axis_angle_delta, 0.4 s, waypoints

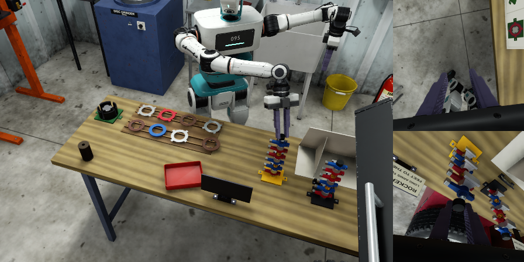R 686 5 277, 49 -5 -87, 10 99 0, 25. L 361 399 338, 0 0 -100, 79 -61 0, 45. Base. Camera 1447 -597 1186, -68 21 -70, 29 96 0

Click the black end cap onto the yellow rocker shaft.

right position: 0.1 0.7 -1.2; rotation: 0.29 -0.82 0.50 0.1; gripper: 0.0
left position: 0.0 0.0 0.0
base: 0.0 0.0 0.0
